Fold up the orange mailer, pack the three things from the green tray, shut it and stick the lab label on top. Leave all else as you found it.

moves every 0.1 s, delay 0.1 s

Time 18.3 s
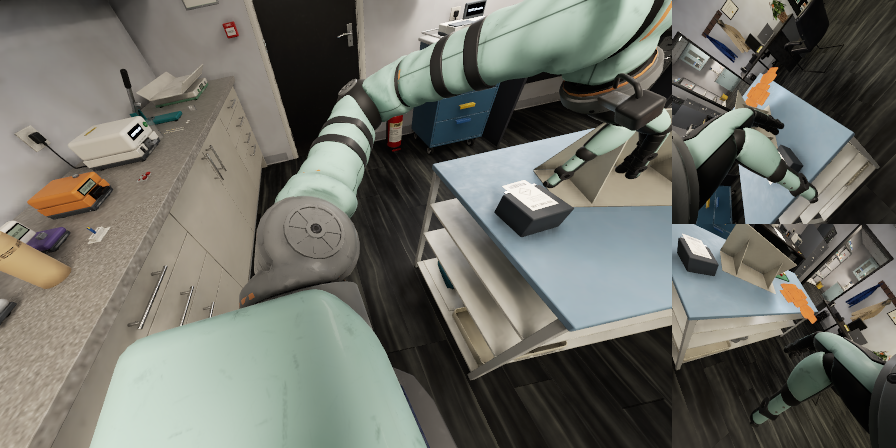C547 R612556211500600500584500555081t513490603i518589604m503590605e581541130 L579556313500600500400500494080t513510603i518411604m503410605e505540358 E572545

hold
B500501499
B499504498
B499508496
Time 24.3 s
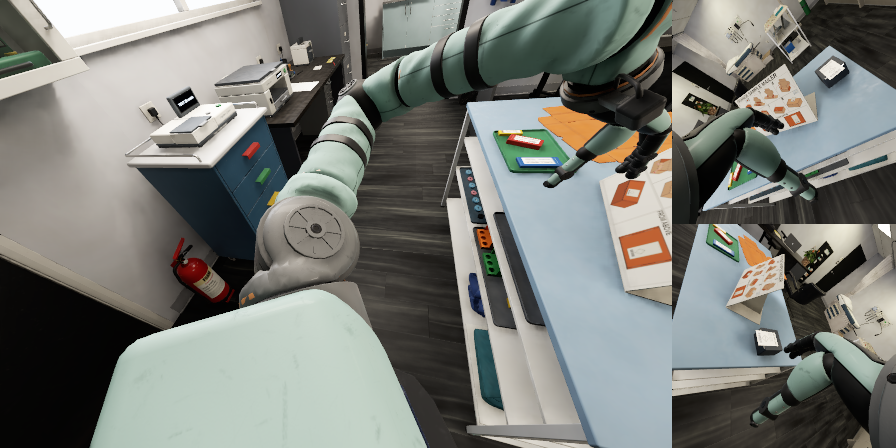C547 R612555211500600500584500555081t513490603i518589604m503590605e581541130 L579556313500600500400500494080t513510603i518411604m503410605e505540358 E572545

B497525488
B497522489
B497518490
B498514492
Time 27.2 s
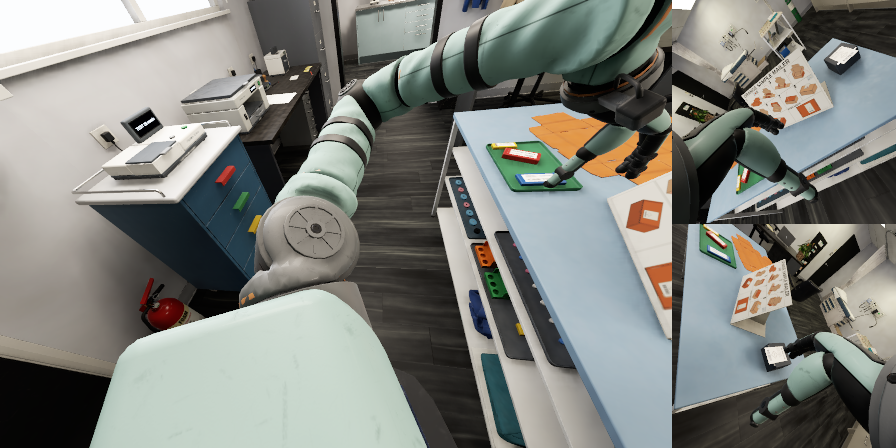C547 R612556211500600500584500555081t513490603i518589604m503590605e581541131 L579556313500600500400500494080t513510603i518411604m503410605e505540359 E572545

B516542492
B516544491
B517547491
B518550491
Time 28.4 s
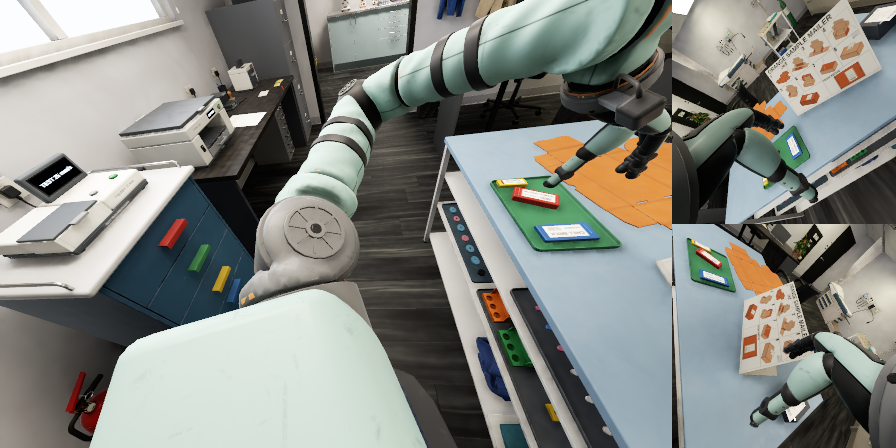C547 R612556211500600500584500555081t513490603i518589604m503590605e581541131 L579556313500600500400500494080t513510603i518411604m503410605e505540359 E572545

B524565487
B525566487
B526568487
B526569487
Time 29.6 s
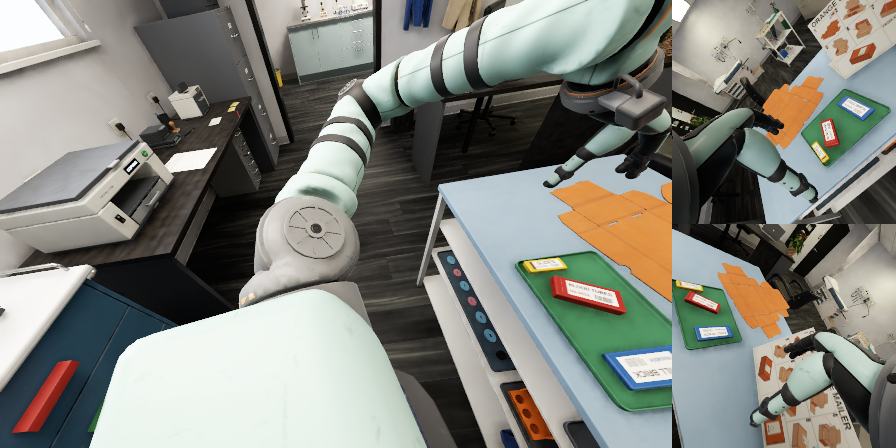C547 R612556211500600500584500555081t513490603i518589604m503590605e581541130 L579556313500600500400500494080t513510603i518411604m503410605e505540359 E572545

B526568487
B525568487
B525567487
B525565487
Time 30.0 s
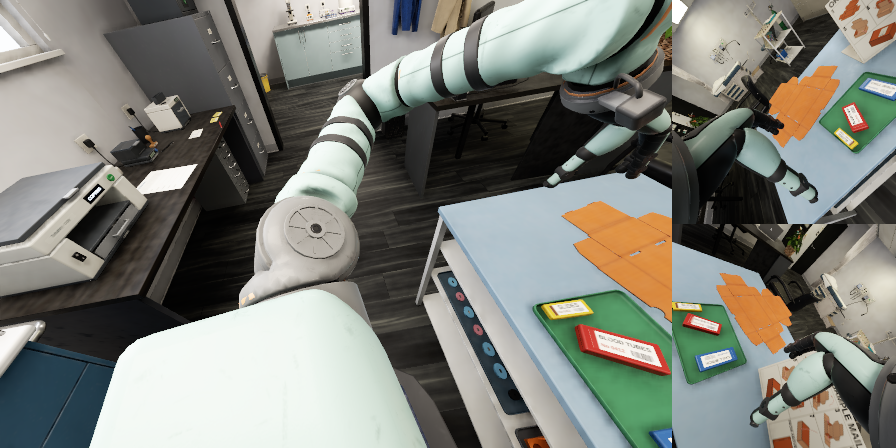C547 R612556211500600500584500555081t513490603i518589604m503590605e581541130 L579556313500600500400500494080t513510603i518411604m503410605e505540358 E572545

B524564487
B523564488
B523562488
B523559488
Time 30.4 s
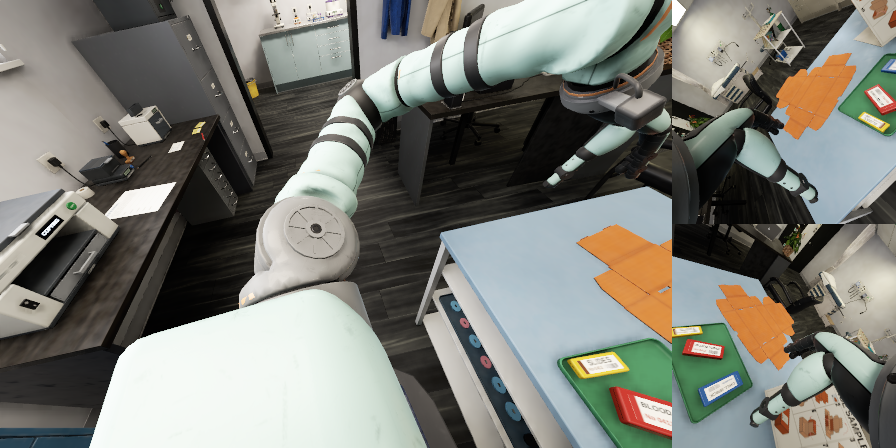C547 R612556211500600500584500555081t513490603i518589604m503590605e581541130 L579556313500600500400500494080t513510603i518411604m503410605e505540358 E572545

B522558489
B520556489
B520554489
B519552490
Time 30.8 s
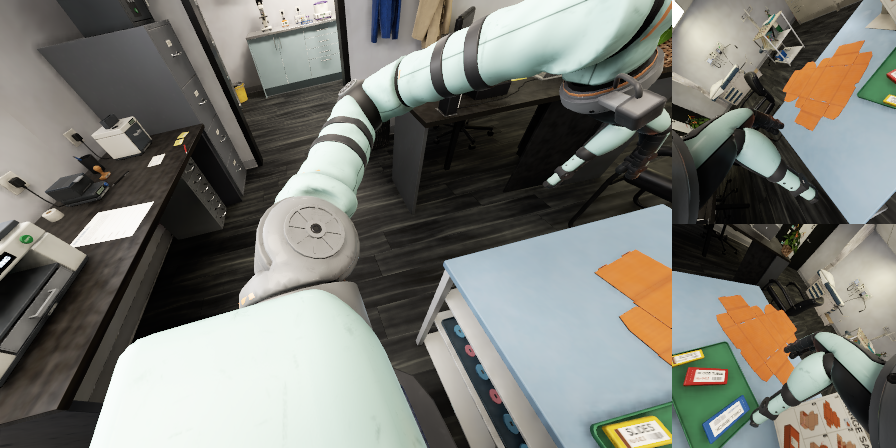C547 R612556211500600500584500555081t513490603i518589604m503590605e581541130 L578556313500600500400500494080t513510603i518411604m503410605e505540358 E572545

B518549491
B518547491
B517545491
B515542492
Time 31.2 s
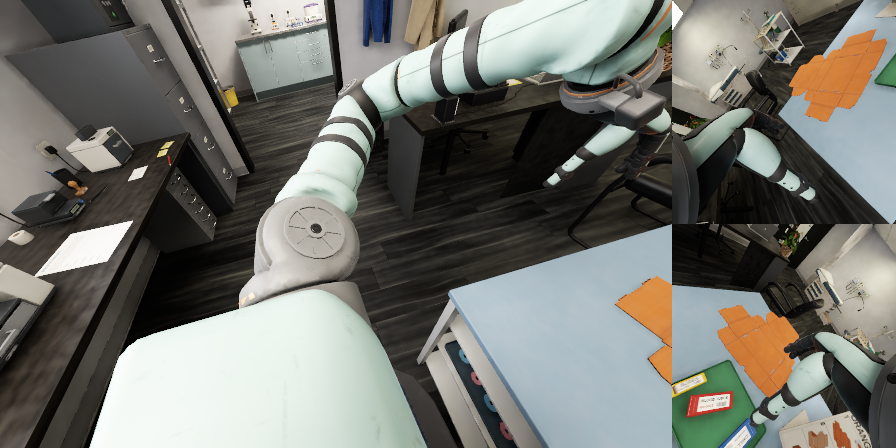C547 R612556211500600500584500555081t513490603i518589604m503590605e580541130 L578556313500600500400500494080t513510603i518411604m503410605e505540358 E572545

B514539492
B513536493
B512533494
B512531494
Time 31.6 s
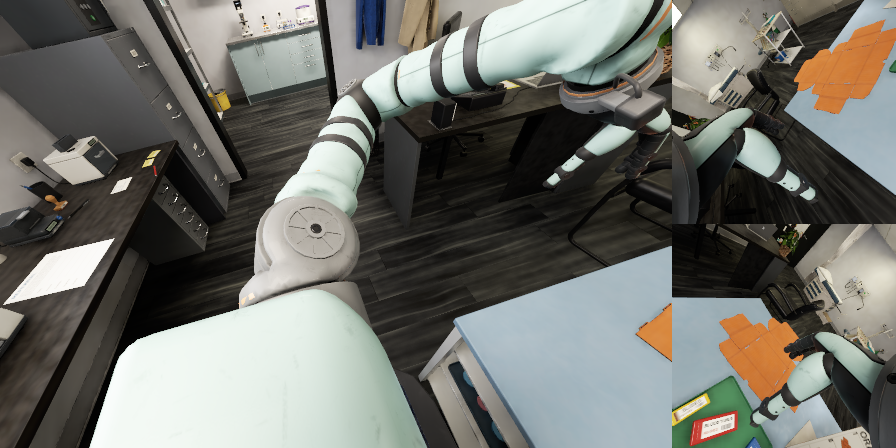C547 R612555211500600500584500555081t513490603i518589604m503590605e581541130 L578556313500600500400500494080t513510603i518411604m503410605e505540358 E572545

B510528494
B509524495
B508521496
B506518497
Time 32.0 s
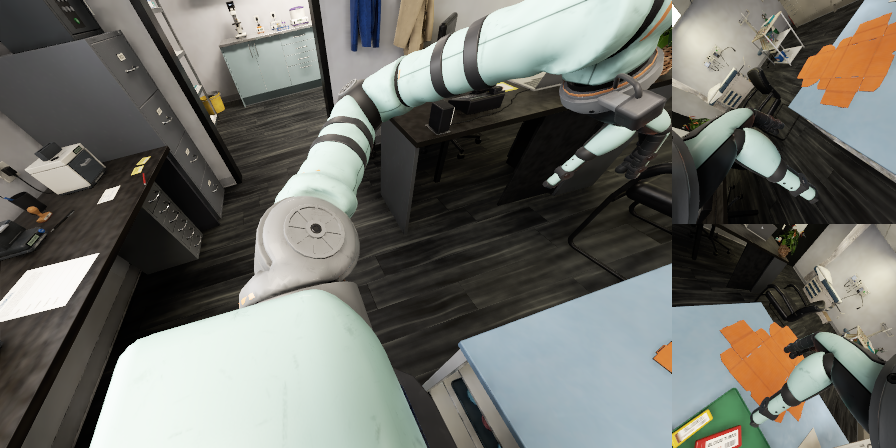C547 R612556211500600500584500555081t513490603i518589604m503590605e580541130 L578556313500600500400500494080t513510603i518411604m503410605e505540358 E572545

B505514497
B504511498
B503508498
B502505499
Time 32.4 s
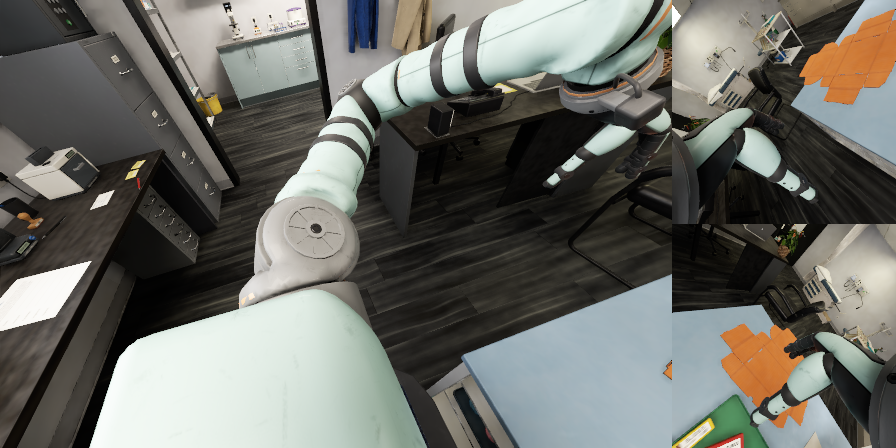C547 R612556211500600500584500555081t513490603i518589604m503590605e581541130 L578556313500600500400500494080t513510603i518411604m503410605e505540358 E572545

hold
hold
hold
hold
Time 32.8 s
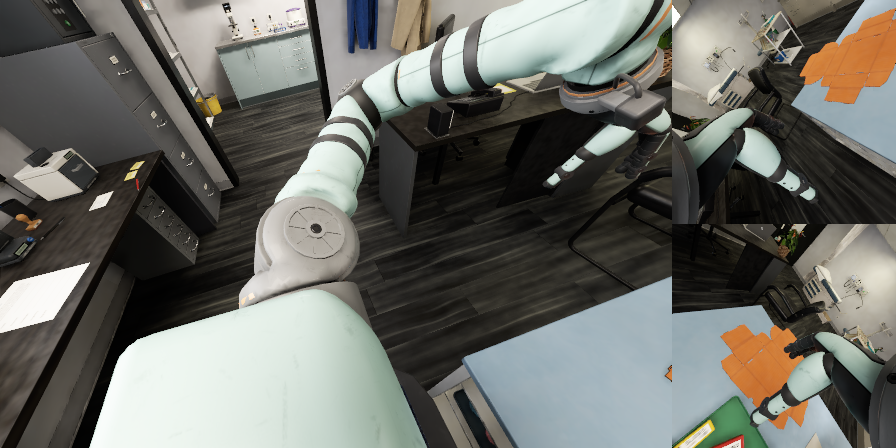C547 R612556211500600500584500555081t513490603i518589604m503590605e580541130 L578556313500600500400500494080t513510603i518411604m503410605e505540359 E572545

hold
hold
E497500
E483497
E459492
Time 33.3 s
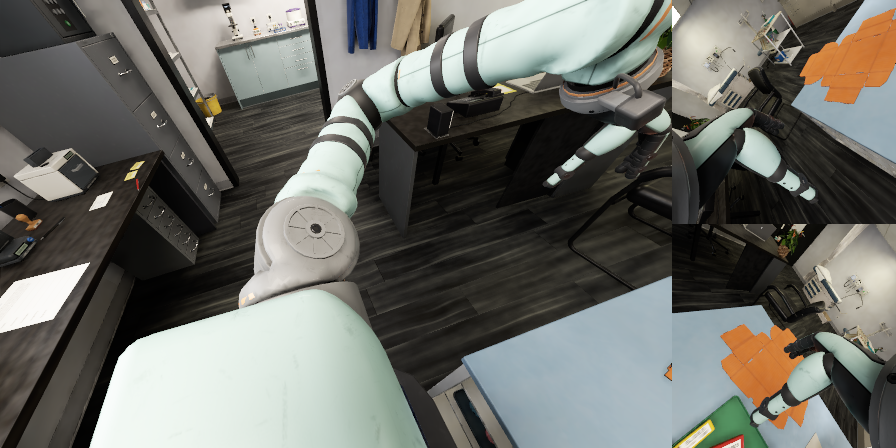C547 R613556212500600500583500555081t513490603i518589604m503590605e581541131 L578556314500600500400500493080t513510603i518411604m503410605e504540358 E572545

E429486
E399480
E374475
E354472
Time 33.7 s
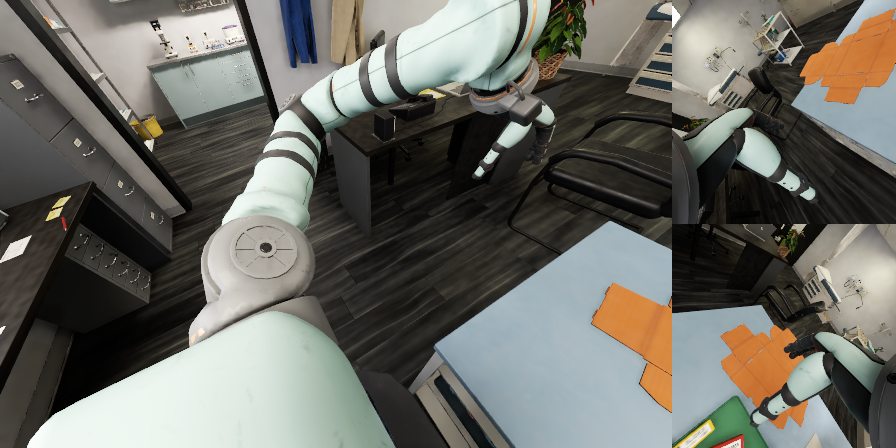C546 R612556248500600500561500579081t513490603i518589604m503590605e609541162 L547556333500600500408500461080t513510603i518411604m503410605e462541352 E553541

E343469
E339469
E343469
E354472
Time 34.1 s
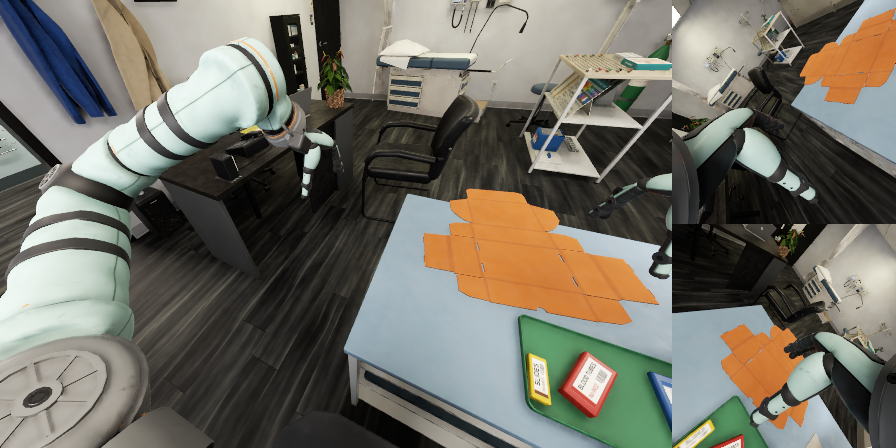C542 R575557313500600500497500600081t513490603i518589604m503590605e627543244 L471558338500600500453500412080t513510603i518411604m503410605e393542299 E514534

E373475
E399480
E430486
hold
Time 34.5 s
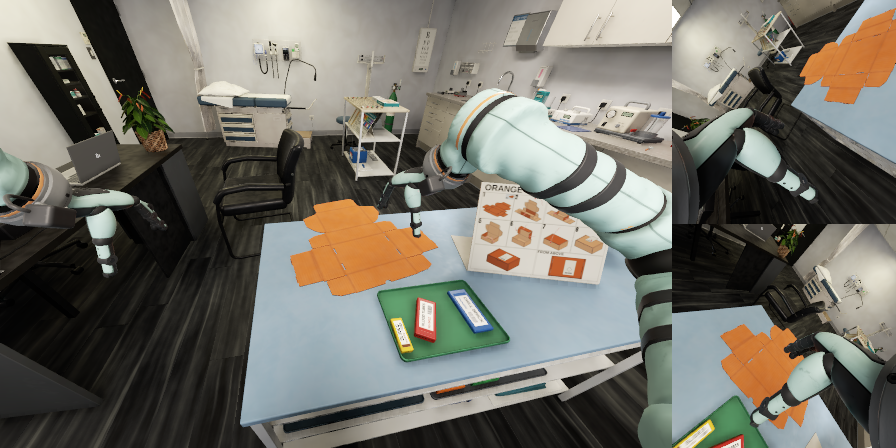C536 R521560339500600500447500585081t513490603i518589604m503590605e601545306 L418560307500600500505500400080t513510603i518411604m503410605e371545234 E482527

hold
hold
hold
hold
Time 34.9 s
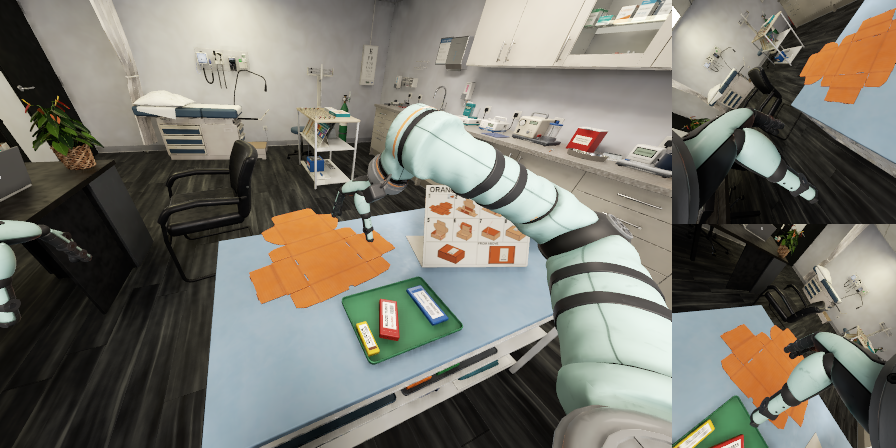C534 R511560340500600500439500579081t513490603i518589604m503590605e593546314 L411560299500600500514500401080t513510603i518411604m503410605e371545222 E477526

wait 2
Lt501500500i500499500
Lt520487502i501492497m500496500
Lt544462495i502484491m500486497
Lt549437479i504471480m500470488
Lt527424463i504473479m500471487
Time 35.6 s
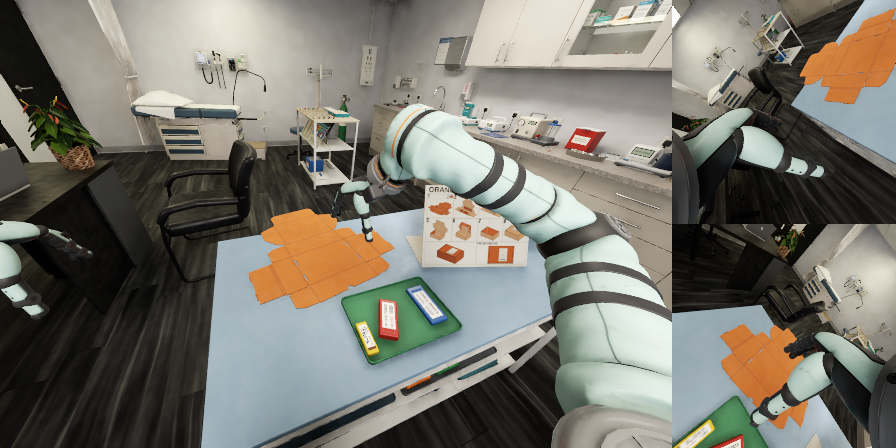C534 R511560340500600500439500579081t513490603i518589604m503590605e593546314 L411560299500600500514500401065t561468595i520391593m503390600e371545222 E477526

Lt497435463i503483485m500479487
Lt484459475
Lt485480487i501497496m500493493
Lt492491493i500497497
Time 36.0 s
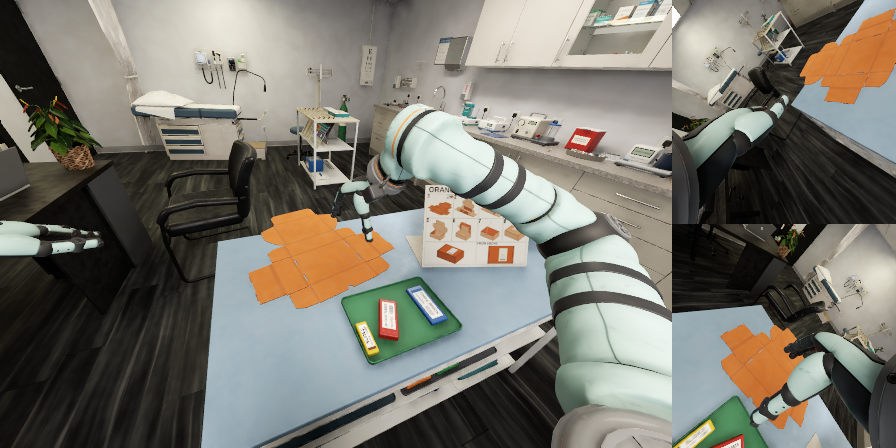C534 R511560340500600500439500579081t513490603i518589604m503590605e593546314 L411560299500600500514500401025t552417564i522382584m503375589e371545222 E477526

Rt501500500i500501500 Lt494496498
Rt520513502i501508497m500504499 Li500498497
Rt544538495i502516491m500514497 Lt497500502i500498498
Rt549563479i504529480m500527490 Lt499500501i500500499
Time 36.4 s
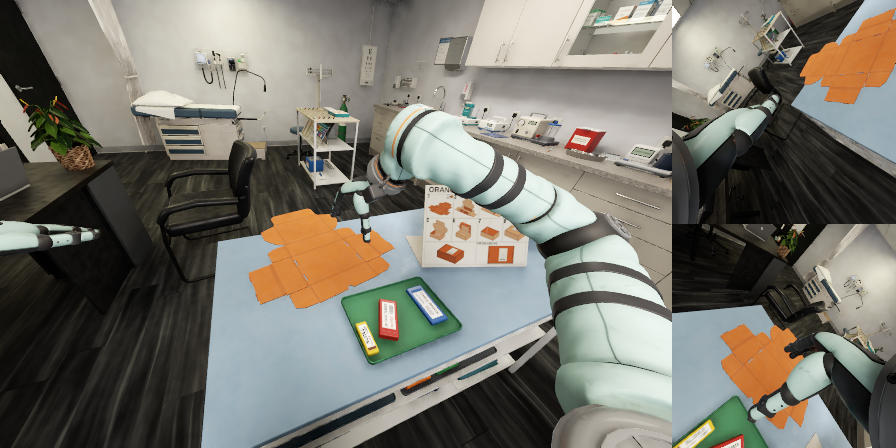C534 R511560340500600500439500579081t532500605i518595602m503594605e593546314 L411560299500600500514500401024t546413562i522379581m503371586e371545222 E477526

Rt527576463i504527479m500529487
Rt497566463i503517485m500525484 Li500501501
Rm500513490
Rt484519488i501503496m500507493
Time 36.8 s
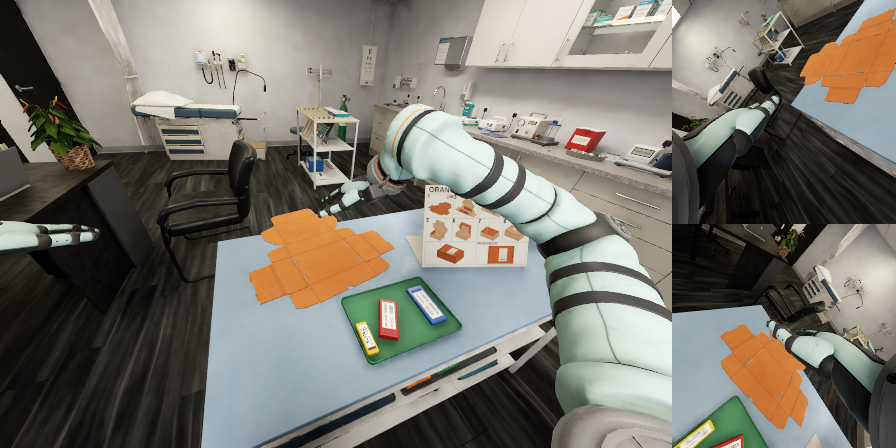C534 R511560340500600500439500579030t558580566i522618584m503626589e593546314 L411560299500600500514500401024t546413563i522379581m503371586e371545222 E477526

Rt491507497i500503497
R502501500t494503499 L503501501
R506508505500499500500i500502497 L512508506499501500500
R511517510499498499500t497501500i500502498 L521516512499502500500
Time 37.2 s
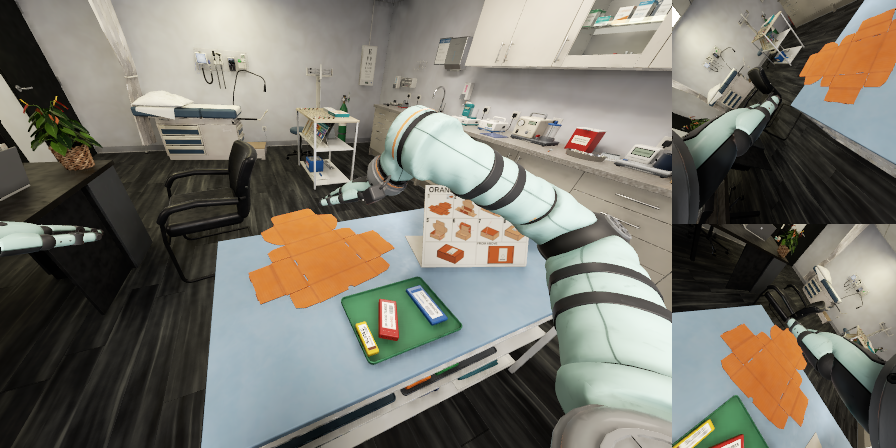C534 R512562341500600500439500579026t548586563i522621582m503629586e595547314 L414562300500600499513499401024t546413563i522380581m503371586e372546225 E477526

R515524514499497499500t499501500i500500499 L529523517499503500500
R517527517499497499500t498501500 L533527520498503500500
R518528517499497498500t500500499i500499501 L534528521498503500500
R517528516499497498500t501500500 L534528520499503500500e518523536
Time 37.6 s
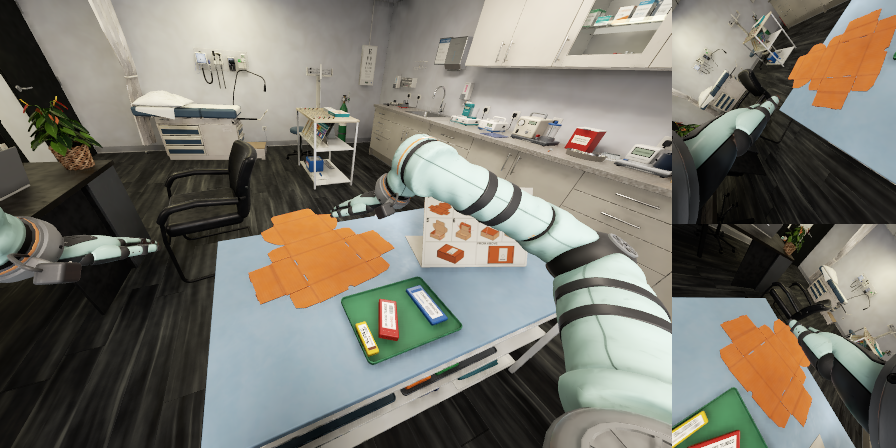C534 R519574348503600498435504576024t546588563i522621581m503629586e600554310 L427574309500600496509496400024t546413563i522380581m503371586e377552239 E477526

R516528516499497499500t501500500 L534528520499504500500
R516528516499497499500 L534528520499504500500
R517527516499497499500e503521495 L533528520499503500500
R517528516499497498500t501500500 L533528520499503499500
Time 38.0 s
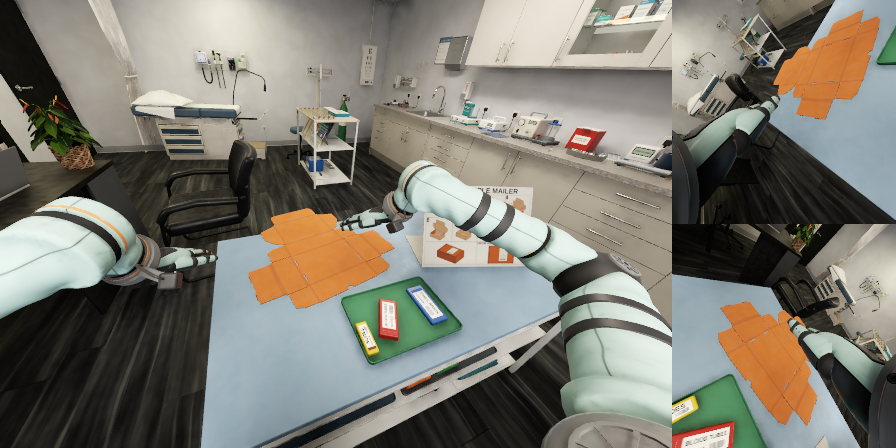C534 R526587356504600495431506573025t547587562i522620581m503629586e603562307 L442587318499600493503493400024t546413563i522380581m503371586e386561253 E477526

R517528516499497498500 L533528520499503499500
R516528515499497499500 L533529520499503500500
R516528516500497499500t498501500 L533529520499504500500
R516528516500497498500t497501500 L533528520499504500500
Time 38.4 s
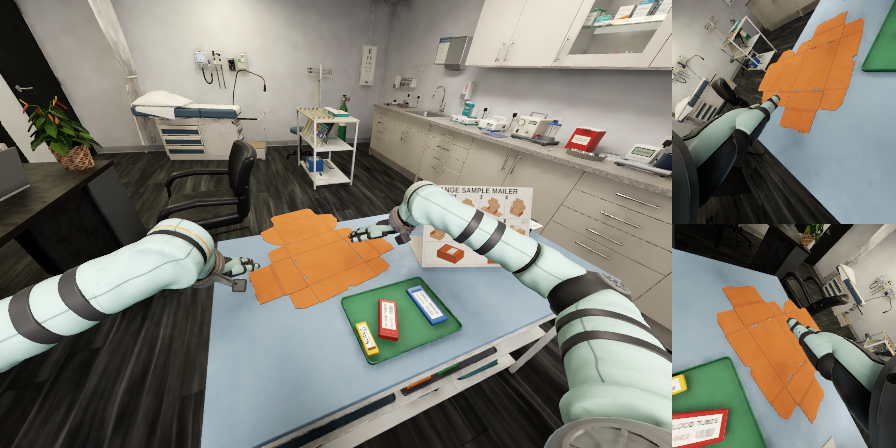C534 R534601364506600494428509569025t548587562i522620581m503629586e603570305 L457601328499599490498490401024t546413563i522380581m503371586e399570263 E477526

R516527516499497498500 L533528520499503499500
R515527516499497498500 L533528520500503499500
R516528515499498498500t501500500 L532528520500503500500
R516528515500497499500 L532528520499503500500
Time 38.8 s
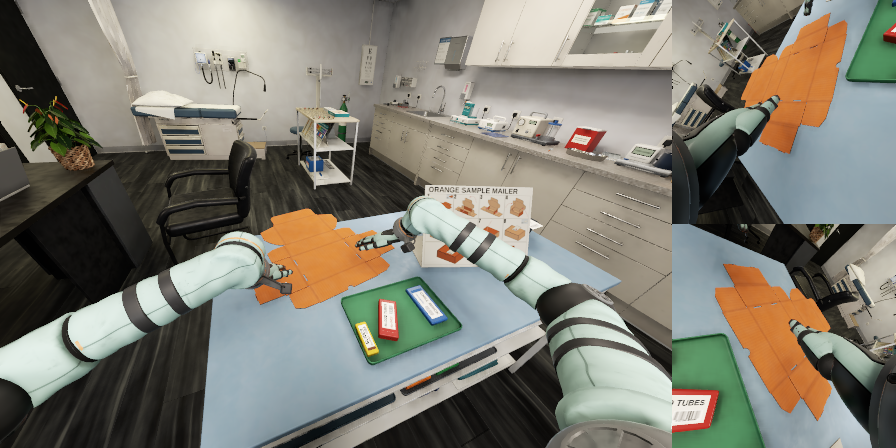C534 R541614371509599492425512566024t546588562i522620581m503629586e601576305 L472614337498599487494487401024t546413563i522380581m503371586e414576271 E477526

R516527516500497499500 L533529520499503499500
R516527516499497498500 L532528520500503499500
R515527515499497498500t501500500 L531528520500503499500
R513528513500498498500 L527528517500503500500
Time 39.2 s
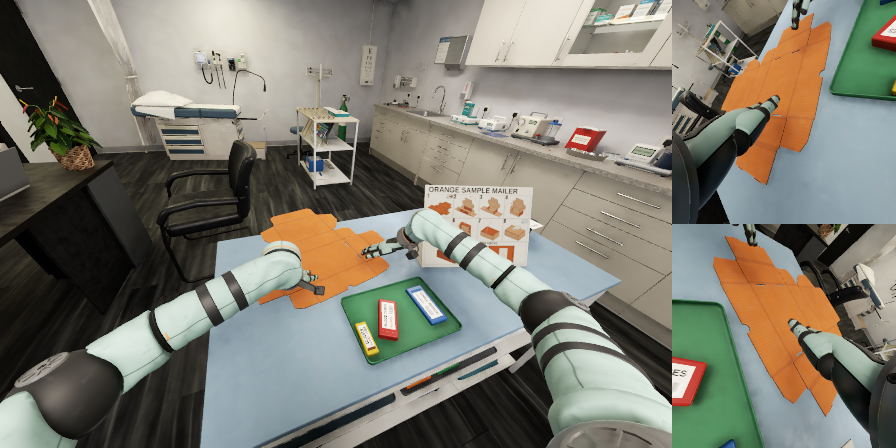C534 R548627379511599490422515561024t547587562i522620581m503629586e597582306 L486627346498599484489484402024t546413563i522380581m503371586e433579275 E477526

R508528508 L516529510500502500500
R502527503 L506529504
R500523500t499500501 L501525500e511506498
R499518498 L499519499e507501499
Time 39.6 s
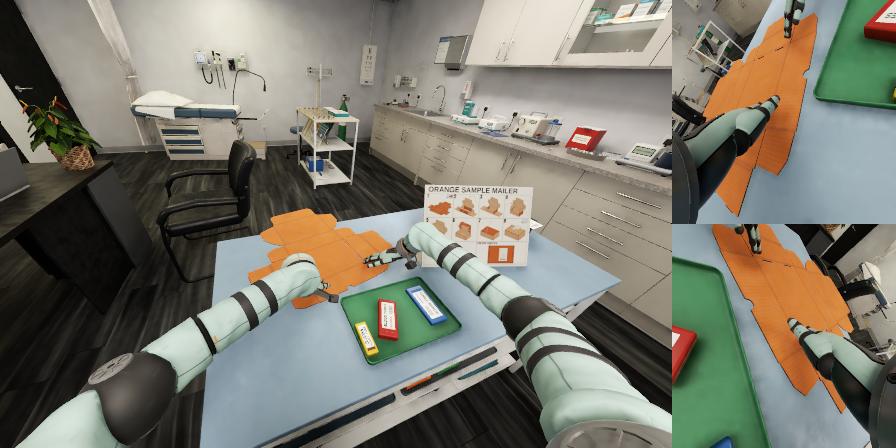C534 R551640382512599490422516561025t548587562i522620581m503629586e592587306 L491640349498599484487484402024t546413563i522380581m503371586e443582275 E477526

R499514498500499500500 L498514499e506500500
R500511498 L499511498e506500500
R500509498t501500500 L499509498e506500500
R499509499 L498509499m501501502e507500500
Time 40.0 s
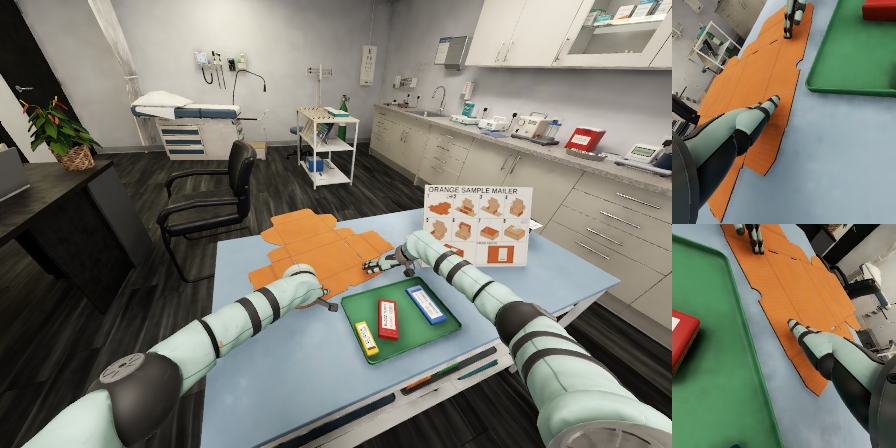C534 R551645382511599491421514560027t547587563i522620581m502632582e591590307 L491645350498599486487486402026t546413563i522380581m502368582e445582276 E477526

Rm502497504
Lm502505506
Lm502506507
R499504500498500497500t499501500 Lm502507508
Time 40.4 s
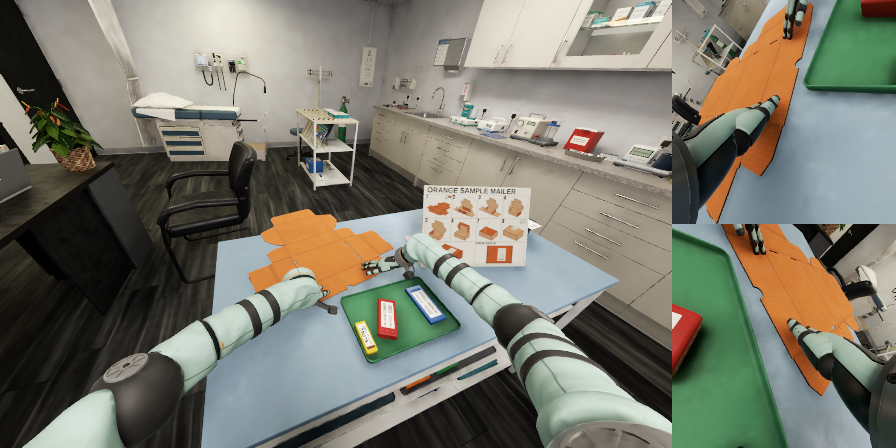C534 R551646383510599493421512561028t548587563i523621581m503633580e590591307 L491646351498599488487488402027t546413563i522379581m503367580e445582277 E477526

Rm502495507
Rm502494507 Li500501501m502506507
R498503499t501500500i500499501m502494508 L497503498
R494503498t499500500m502493509 L494503497m502507508
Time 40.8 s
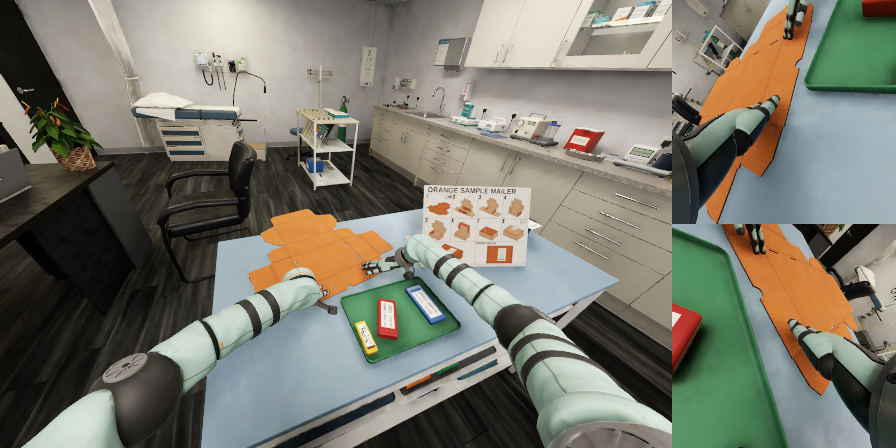C534 R550646383510599493422512561027t547587562i523621581m503633581e590591306 L491646351498599488487488402027t546413563i523379581m503367580e444582277 E477526

R489504496m502492509 L488503495
R482504492t501500500i500499501 L481503492i499502502m501508510
R476504489t499500500m504492509 L475503489m499509511
R474503487m505490510 L472502487i499502503m498510512
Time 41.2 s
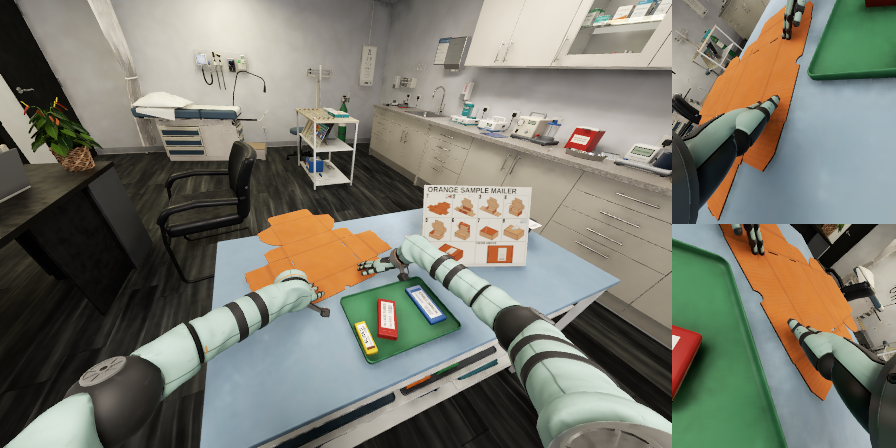C534 R543646380510599493422512562027t547587562i522621581m501632581e590592306 L485646348498599488486488402027t546413563i523379580m507367579e435584275 E477526

R473503486m505490511 L472503485m497511512
R474504485m506490511 L472503485i498502503m497511513
R475504484i501499501m506488512 L473503484m496512513
R475504483 L474503483i498501501m496512513
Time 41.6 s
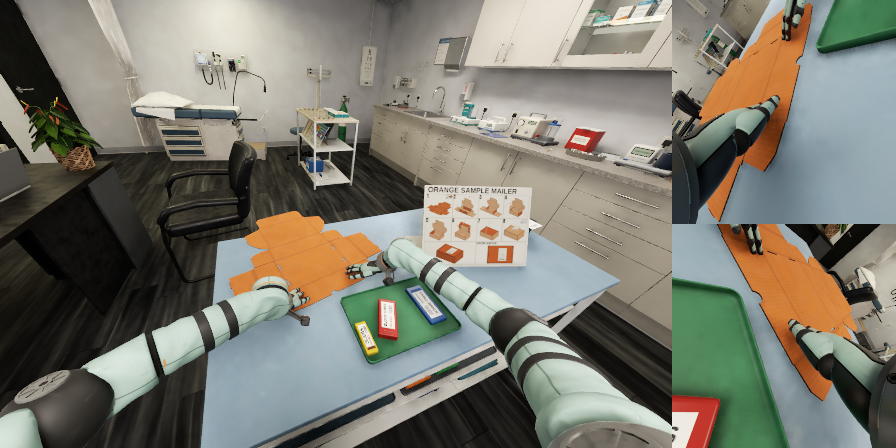C534 R532646375510599493422512562026t546587562i522620582m502631582e589594306 L474646342498599488486488402026t546413563i523379581m507367581e421585271 E477526

R476504482496498497500m506488513 L474504481496498500500m495513514e476499491
R476505482i500499501m506487513 L474504481i499501501m495516516
R476505482497498497500i500500501m506487513 L475504481i499502502m495514515
R477505481i499500500m506488512 L475504481m495515515
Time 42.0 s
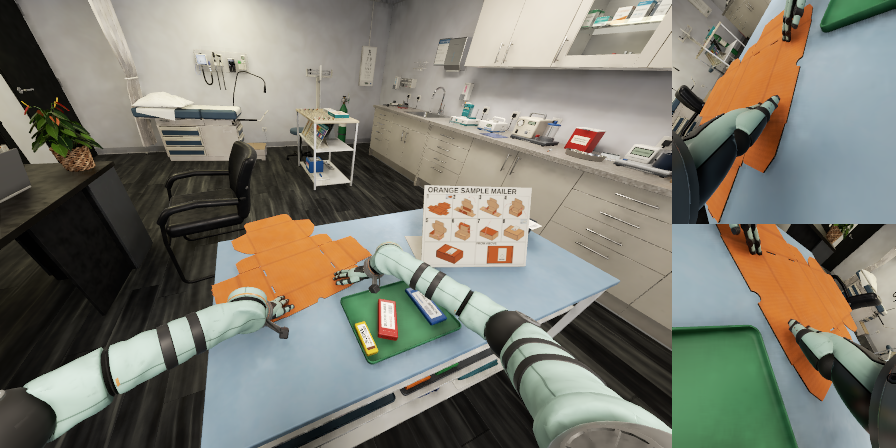C534 R522646368510599494421511561025t546587562i523620582m503630583e587596305 L464646335499599489487489402026t546413563i522380582m505368582e409585266 E477526

R477505481m506488512 L474504481m495516516
R476505481i499500500 L474504481i500501501m496517516
R476505481m505487513 L474505482i501501501m496517516
R477505481i500501500 L474505482i501500500
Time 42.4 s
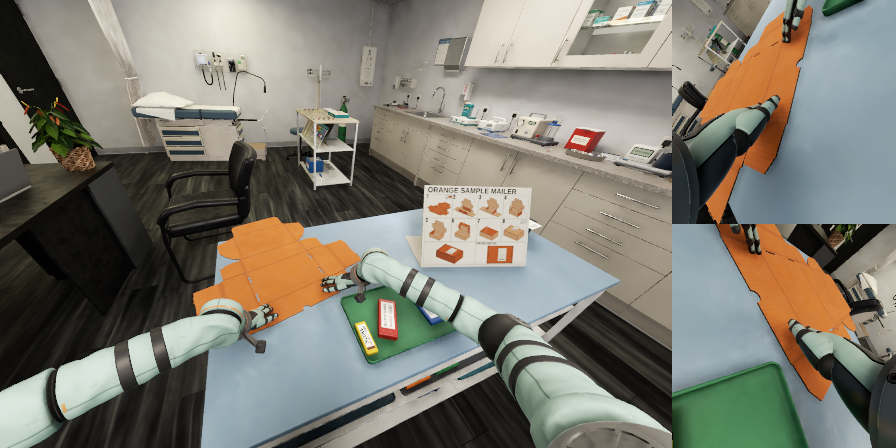C534 R512646361509599494421511561026t547587562i522620582m504630583e584598305 L454646328499599489487489401025t546413563i521381583m504369584e399585258 E477526

R477505481 L474505482m496517516
R478505480m505486514e485508501 L474505481i501499499m496518516
R479505478496500496500i500501498m505485514 L475505480495499501500
R482505476m505485515 L477505480
